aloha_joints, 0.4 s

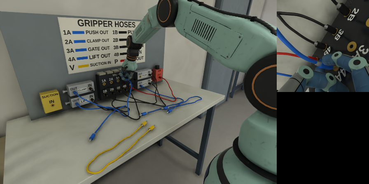R joints 12 52 56 8 45 -17, 718 -130 131, 34 1 -94, 94 1 34, 20, tips 0 28 100, 9 2 141, -16 4 144. Torso joints 281. Base. Camera -42 385 413, 72 -58 -37, -63 -78 -1
[0.202, 0.914, 0.978, 0.146, 0.789, -0.297, 0.14, 0.000, 0.028, 0.100, 0.009, 0.002, 0.141, -0.016, 0.004, 0.144, 0.281, 0.000, 0.000, 0.000]

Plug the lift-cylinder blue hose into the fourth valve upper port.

[0.202, 0.914, 0.979, 0.145, 0.788, -0.297, 0.04, 0.000, 0.028, 0.100, -0.002, 0.002, 0.136, -0.002, 0.002, 0.139, 0.281, 0.000, 0.000, 0.000]
